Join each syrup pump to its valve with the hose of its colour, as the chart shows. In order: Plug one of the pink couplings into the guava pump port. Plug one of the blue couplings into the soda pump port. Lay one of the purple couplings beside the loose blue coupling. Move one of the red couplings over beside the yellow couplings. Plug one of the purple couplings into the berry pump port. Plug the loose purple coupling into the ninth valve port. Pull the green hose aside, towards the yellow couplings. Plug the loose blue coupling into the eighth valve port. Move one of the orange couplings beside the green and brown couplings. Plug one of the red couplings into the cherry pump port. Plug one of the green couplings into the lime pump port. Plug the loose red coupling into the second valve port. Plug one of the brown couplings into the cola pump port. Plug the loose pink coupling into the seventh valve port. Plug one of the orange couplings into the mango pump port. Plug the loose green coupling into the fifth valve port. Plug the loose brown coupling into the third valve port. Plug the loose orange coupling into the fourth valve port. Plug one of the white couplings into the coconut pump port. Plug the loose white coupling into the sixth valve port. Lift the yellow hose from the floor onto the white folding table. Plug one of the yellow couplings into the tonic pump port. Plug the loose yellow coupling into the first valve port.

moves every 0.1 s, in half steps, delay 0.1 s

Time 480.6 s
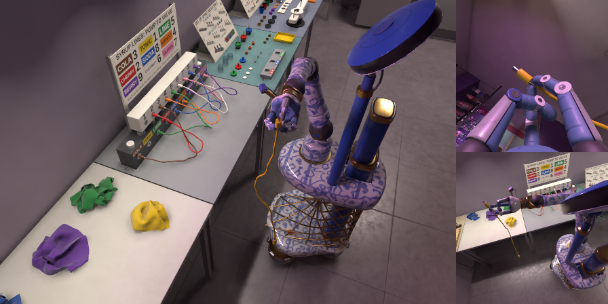C548 R536660415469476408492597477017t500528600i510504647m491504647e581704544

hold
hold
hold
hold
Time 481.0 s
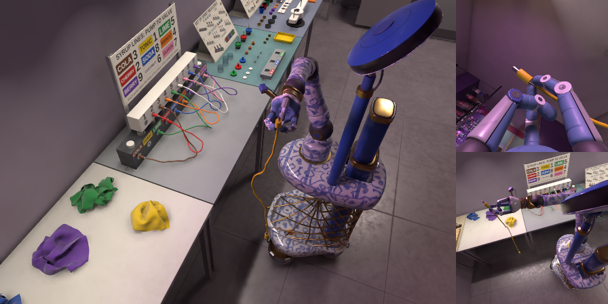C548 R536660415469476408492597477017t500528600i510504647m491504647e581704544

hold
hold
hold
hold
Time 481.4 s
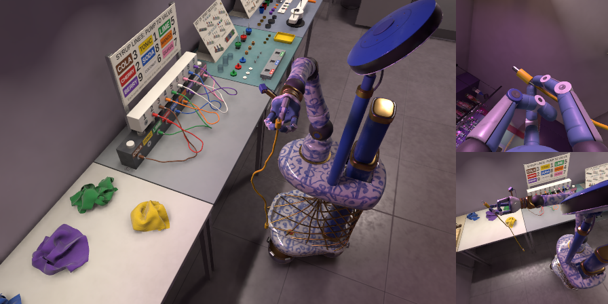C548 R536660415469476408492597477017t500528600i510504647m491504647e581704544

Re489504503
Re480508504
Re470512505
Re449522507
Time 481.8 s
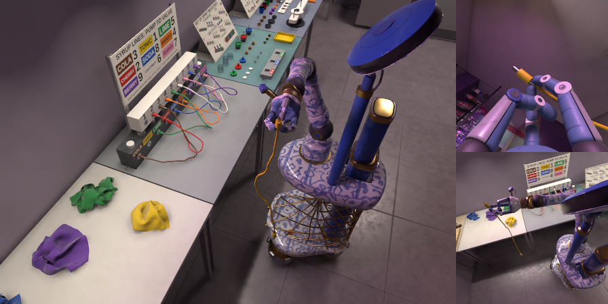C548 R536660415470476408492597477017t500528600i510504647m491504647e579705544

R499498504e451524506
R492498509500502500500e473514505
R489498515499504501500e495504509
R484496518499506501500
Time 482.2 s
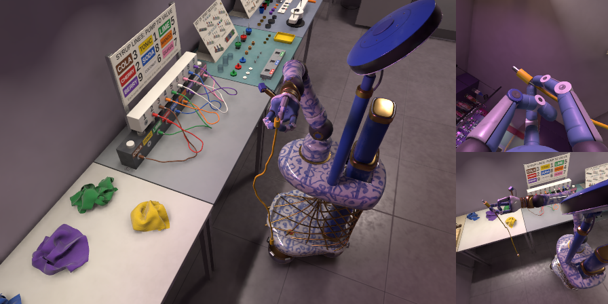C548 R534660416468476408492597477017t500528600i510504647m491504647e571709546

R477496525500508500500
R471496531500512500500
R466496537500514500500
R462494541500514500500
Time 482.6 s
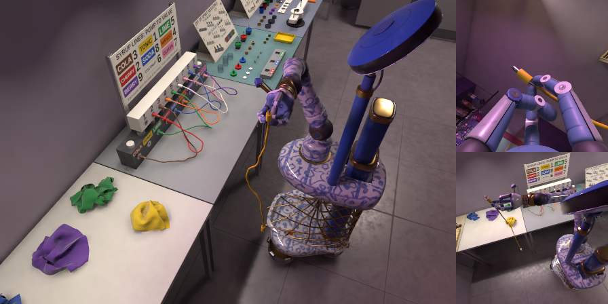C548 R529660422462476411490597478017t500528600i510504647m491504647e573708549

R452492548500516500500
R447492554500520500500
R444490560500522500500
R440492564500524500500
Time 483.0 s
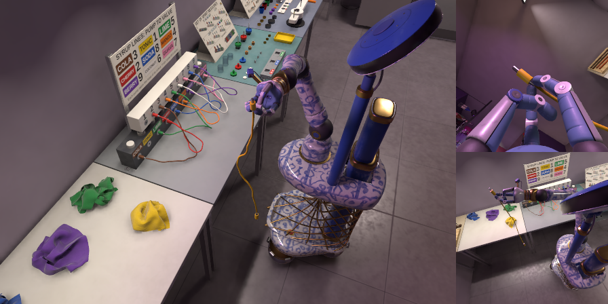C548 R519658432451476416488597479017t500528600i510504647m491504647e574709554

R435492570500526500500
R432492573500528500500
R431494577500530500500
R432494579500530500500
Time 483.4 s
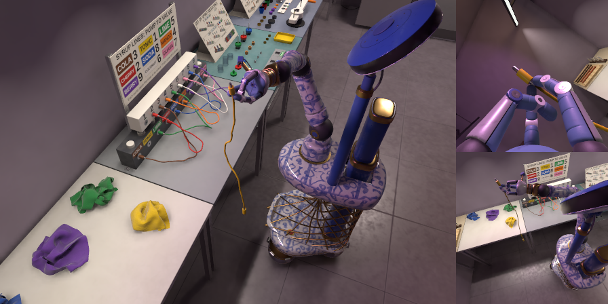C548 R505657448437476427484597482017t500528600i510504647m491504647e576709559

R434496580500530500500
R436498580500530500500
R438500579499530499500
R441500579499530499500
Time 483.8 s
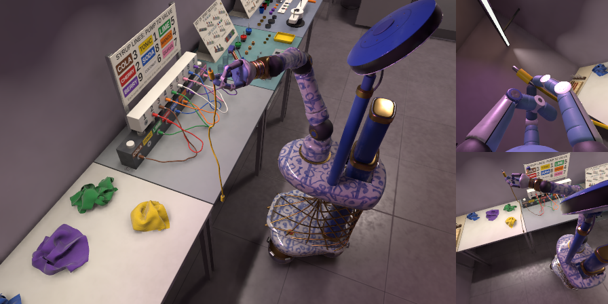C548 R490657465422476442481597486017t500528600i510504647m491504647e579709562

R441502579500530500500
R442502580500530500500
R446504578499530501500
R450506574499528501500
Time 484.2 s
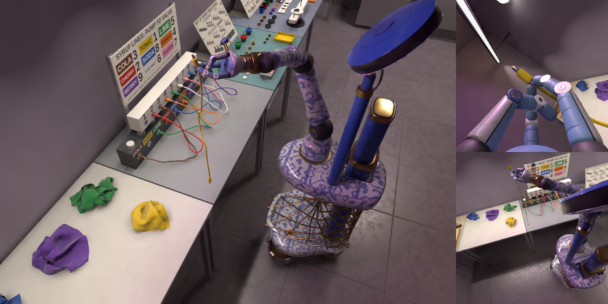C548 R478657483412476459478597490017t500528600i510504647m491504647e580709563

R454506567500526500500
R458506562500524500500
R465504555500522500500
R468504549500520500500
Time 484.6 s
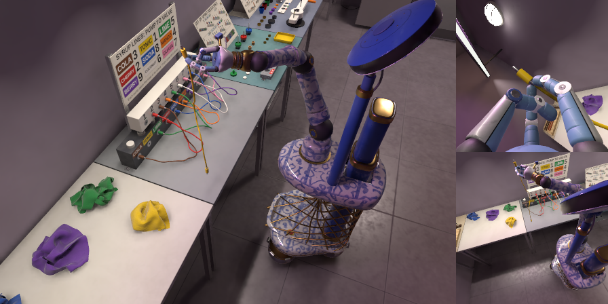C548 R467659499406475477476597494017t500528600i510504647m491504647e580709563

R470504544500516500500
R474504536500514500500
R480502533500512500500
R485500525500510500500
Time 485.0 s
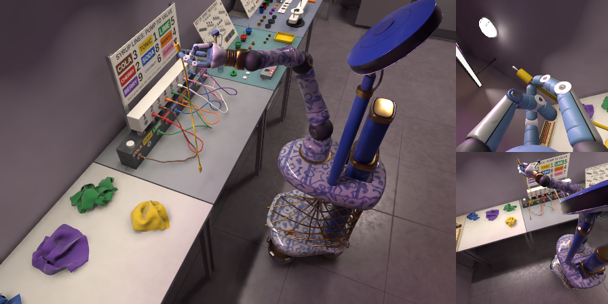C548 R462659506404475486476597497017t500528600i510504647m491504647e579709563

R488502519500508500500
R489500515500506500500
R493500510500504500500
hold
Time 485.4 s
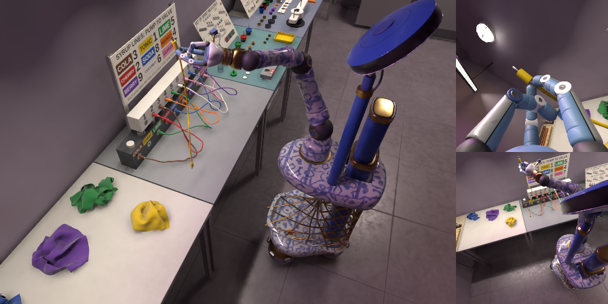C548 R460660510403475491476597498017t500528600i510504647m491504647e578709562

hold
hold
hold
hold
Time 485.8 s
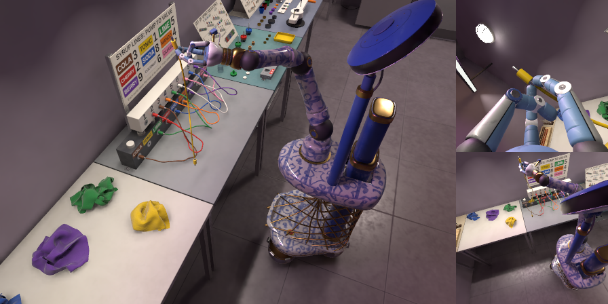C548 R460660510403475492476597498017t500528600i510504647m491504647e578709562

hold
hold
hold
hold
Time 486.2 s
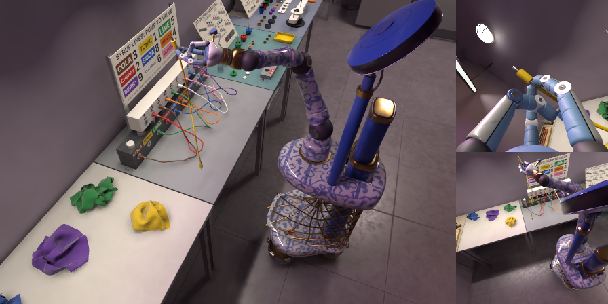C548 R460660510403475492476597498017t500528600i510504647m491504647e578709562

hold
hold
hold
hold
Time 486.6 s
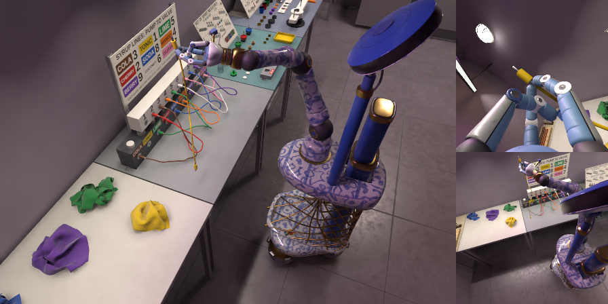C548 R460660510403475492476597498017t500528600i510504647m491504647e578709562

hold
hold
hold
hold
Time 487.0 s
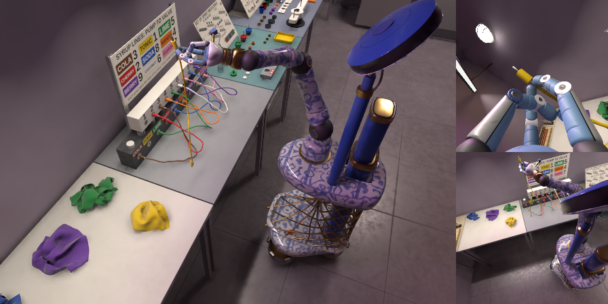C548 R460660510403475492476597498017t500528600i510504647m491504647e578709562

hold
hold
hold
hold
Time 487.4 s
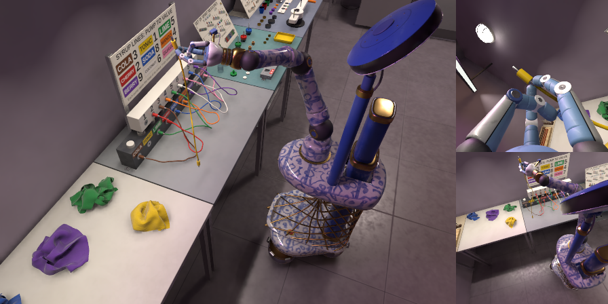C548 R460660510403475492476597498017t500528600i510504647m491504647e578709562

hold
hold
hold
hold
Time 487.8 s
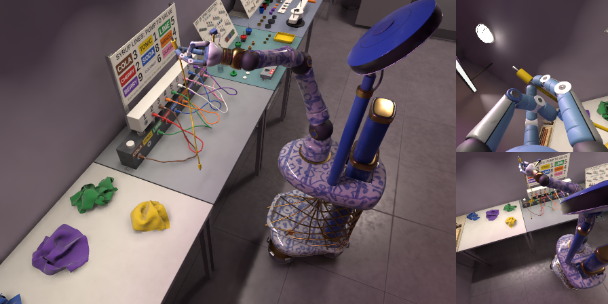C548 R460660510403475492476597498017t500528600i510504647m491504647e578709562

hold
hold
hold
hold
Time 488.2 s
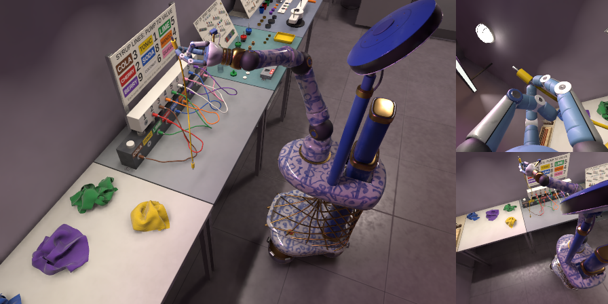C548 R460660510403475492476597498017t500528600i510504647m491504647e578709562

hold
hold
hold
hold
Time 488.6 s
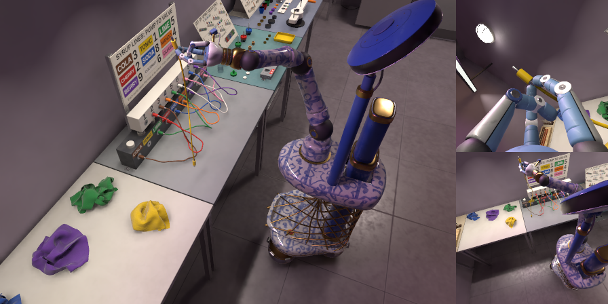C548 R460660510403475492476597498017t500528600i510504647m491504647e578709562

hold
hold
hold
hold
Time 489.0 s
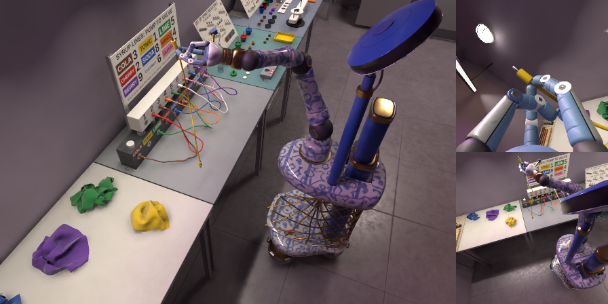C548 R460660510403475492476597498017t500528600i510504647m491504647e578709562

hold
hold
hold
hold
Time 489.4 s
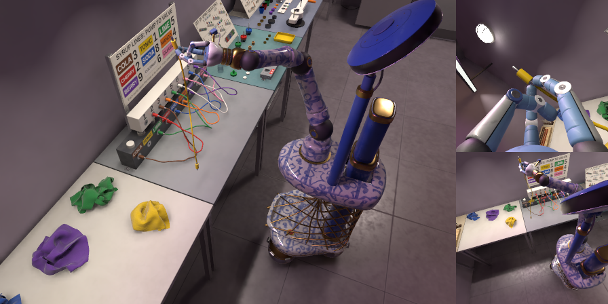C548 R460660510403475492476597498017t500528600i510504647m491504647e578709562

hold
hold
hold
hold
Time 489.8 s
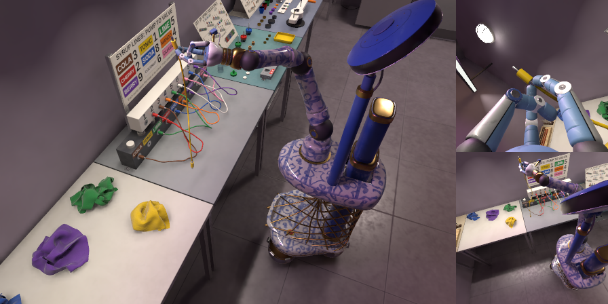C548 R460660510403475492476597498017t500528600i510504647m491504647e578709562

hold
hold
hold
hold
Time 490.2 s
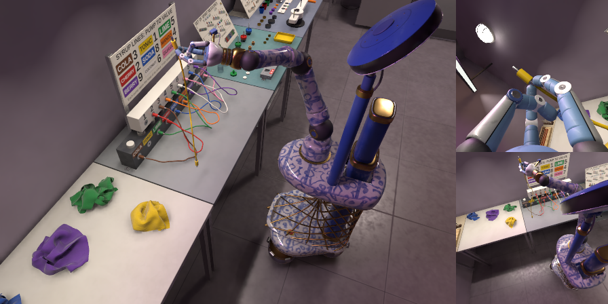C548 R460660510403475492476597498017t500528600i510504647m491504647e578709562

hold
hold
hold
hold
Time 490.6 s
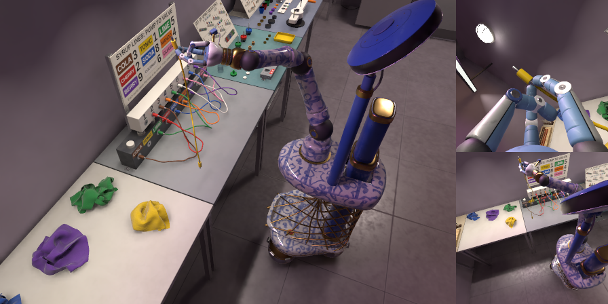C548 R460660510403475492476597498017t500528600i510504647m491504647e578709562

hold
hold
hold
hold
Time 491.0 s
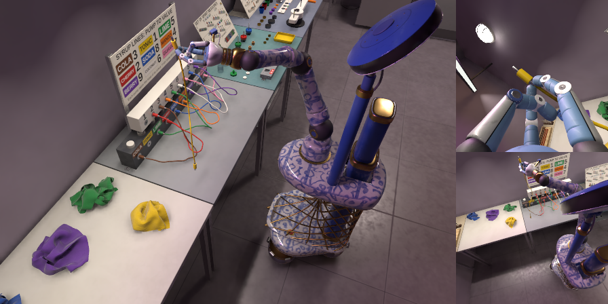C548 R460660510403475492476597498017t500528600i510504647m491504647e578709562

hold
hold
hold
hold
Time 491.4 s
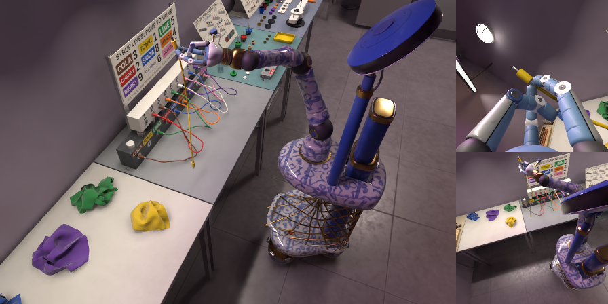C548 R460660510403475492476597498017t500528600i510504647m491504647e578709562

hold
hold
hold
hold
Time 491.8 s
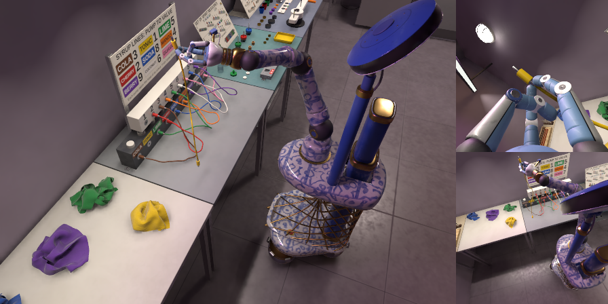C548 R460660510403475492476597498017t500528600i510504647m491504647e578709562

hold
hold
hold
R501506501499498499500
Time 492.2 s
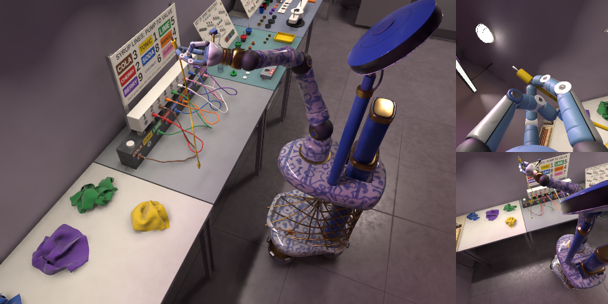C548 R460660510403475492476597498017t500528600i510504647m491504647e578709562

R504514501499496499500
R506524503500492497500
R509536503501488496500
R511550502501484496500
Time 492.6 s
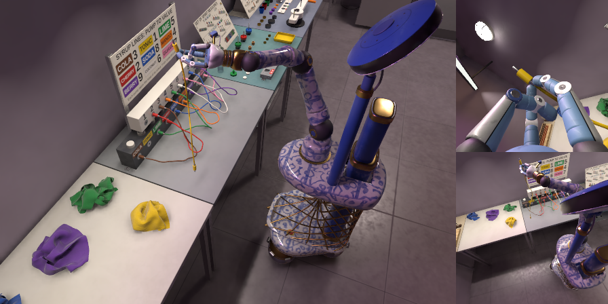C548 R461664510404477488477597497017t500528600i510504647m491504647e579709564

R516558504501482496500
R517564502503480494500
R517568502501480493500
R513574501503482491500
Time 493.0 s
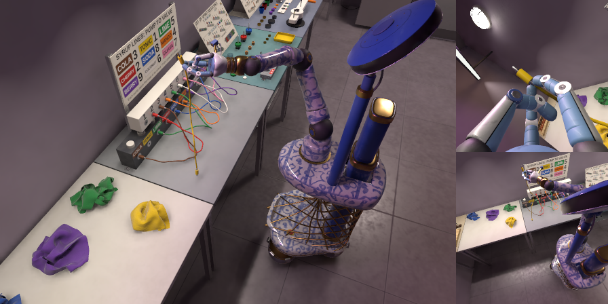C548 R464678511405481474481598495017t500528600i510504647m491504647e582715578

R506576500503484491500
R501582499504488490500
R496586499504492487500
R494588497505496486500
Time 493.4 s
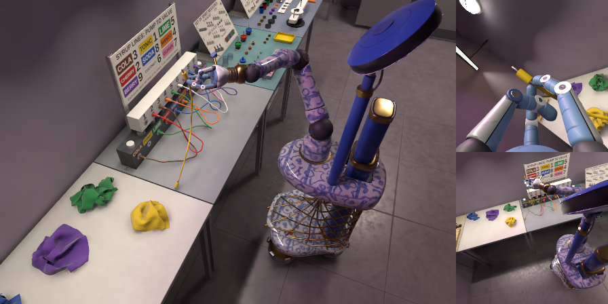C548 R465695510407488466489599496017t500528600i510504647m491504647e581721587

R491590495505498486500
R491592495507500484500
R490592496507500484500
R491592495507500484500
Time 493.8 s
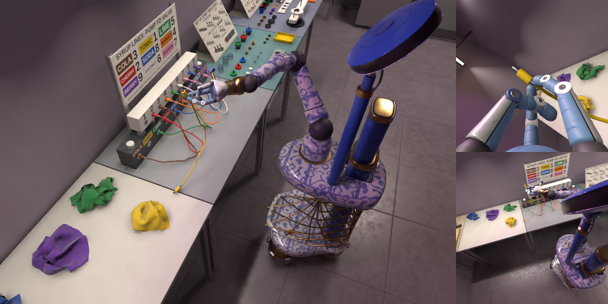C548 R463712509406497465498600499017t500528600i510504647m491504647e579724589

R490592496505500486500
R490592496505500486500
R490592496507500484500
R490592496507498484500
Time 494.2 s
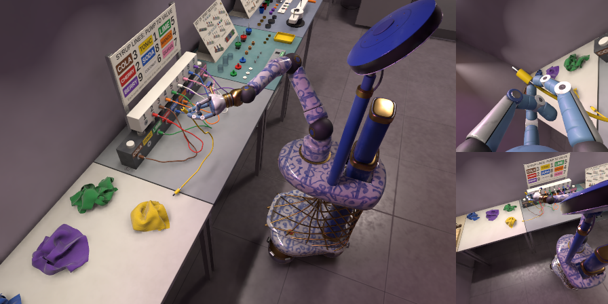C548 R461732509407508465508600503017t500528600i510504647m491504647e575728591

R489590498505498486500
R487590502507498487500
R486590503508498486500
R486590506509496487500
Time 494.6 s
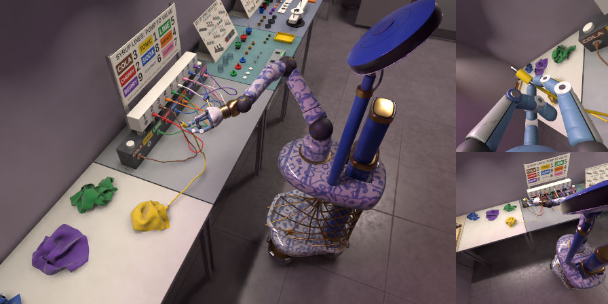C548 R458752508408519464517598507017t500528600i510504647m491504647e569733592

R483590509509494487500
R482588513509494487500
R481590515509492487500
R482590516511494488500
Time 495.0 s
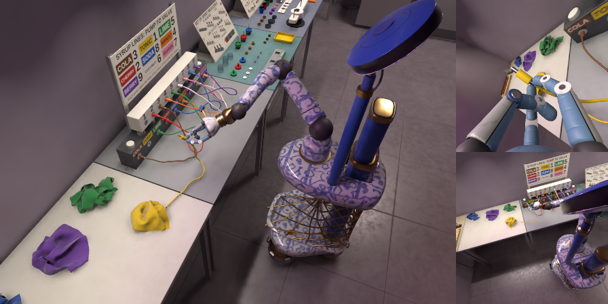C548 R454774511413530462526595515016t500528600i510504647m491504647e564739593

R482588516511494488500
R482586513511494488500
R482584513511494488500
R485570510510494490500t500500501
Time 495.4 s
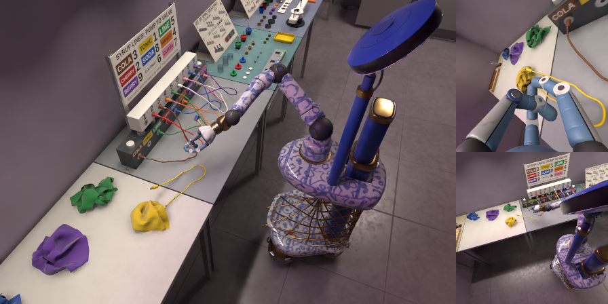C548 R450792514417540461533591524012t500528600i507503646m495504646e559744592

R489556509507496493500
R493540507505498494500t500500502
R495526506
R499512501
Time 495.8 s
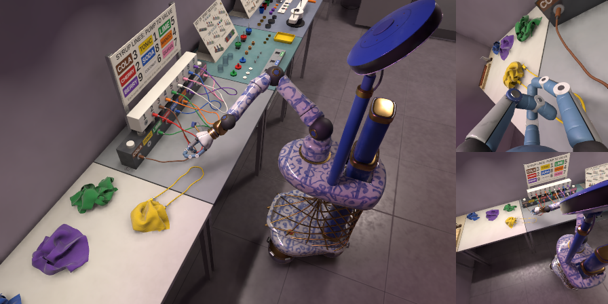C548 R449801515420545461536589528012t500528602i507503646m495504646e556746591

R500504500t500500498
hold
hold
Ri508505501m491505501
hold
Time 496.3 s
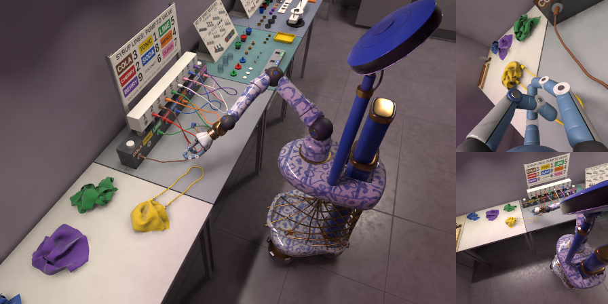C548 R448802515420545461536589528013t500528600i507504646m494504646e556747591

Rt500500501m491504501
Rt500500502
Ri502501500
hold
hold
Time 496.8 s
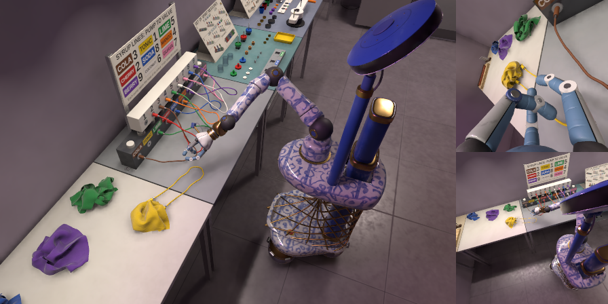C548 R448802515420545461536589528026t500528602i515509647m485508647e556747591

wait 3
R507498510501498496500
R516496521504498493500
R530492536505496488500
R541492549507494484500
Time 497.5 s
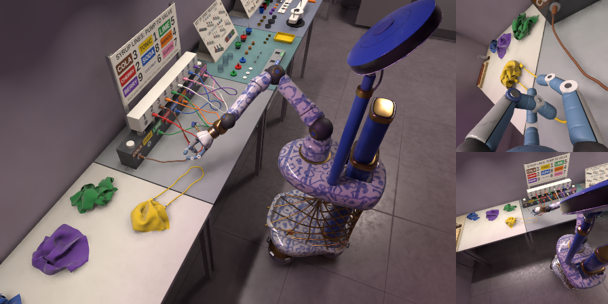C548 R450802517421547461538588529026t500528602i515509647m485508647e558743590

R553490566508492480500
R561486576509490476500
R562480583510490474500
R562476583510490474500
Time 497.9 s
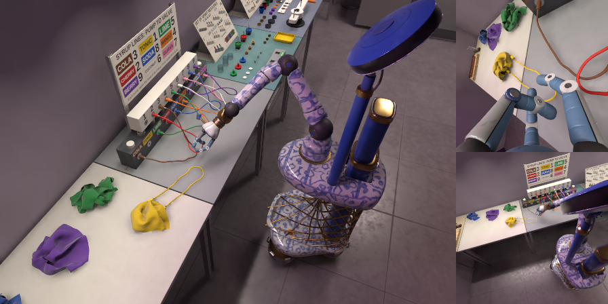C548 R461801530431559459547580536026t500528602i515509647m485508647e570721578

R565482583513490474500
R565486580513490474500
R558488570512490476500
R547490561511492480500
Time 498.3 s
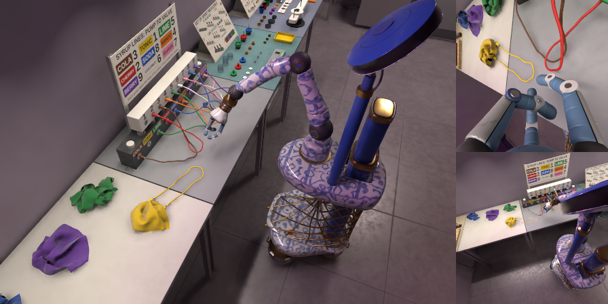C548 R475797546444573460557569546026t500528602i515509647m485508647e578709563

R536494544509494484500
R524494530507496490500
R510498515503496494500
hold
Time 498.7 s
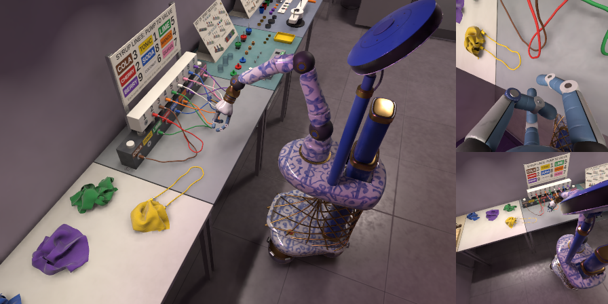C548 R483796556454581462561559552026t500528602i515509647m485508647e581708561

hold
hold
hold
B501505500
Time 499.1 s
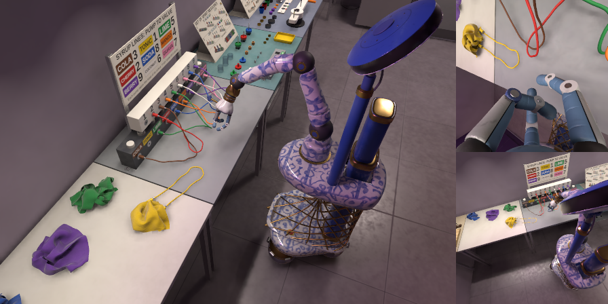C548 R483796557455581462562559553026t500528602i515509647m485508647e581708561

B504513500
B508523500
R499500499 B512532500
B515541499
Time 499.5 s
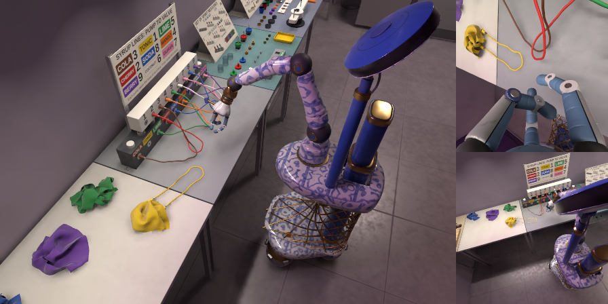C548 R478796551455581462561559553026t500528602i515509647m485508647e577708557

B518549499
B520555499
B522560499
B523563499
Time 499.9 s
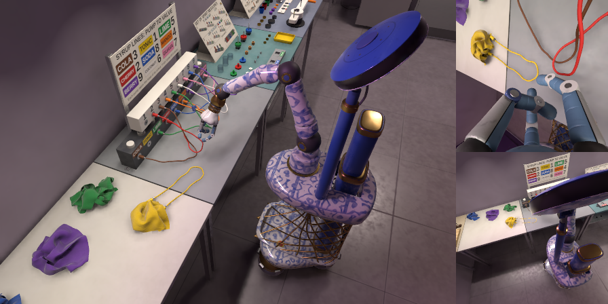C548 R463796535455581462562559552026t500528602i515509647m485508647e563708542

B524566499
B524567499
B524566499
B523563499
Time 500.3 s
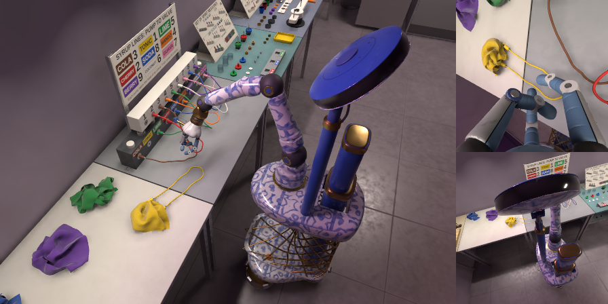C548 R443796514455581462562559552026t500528602i515509647m485508647e543708521

B521559499
B519555499
B517548499
B515539500
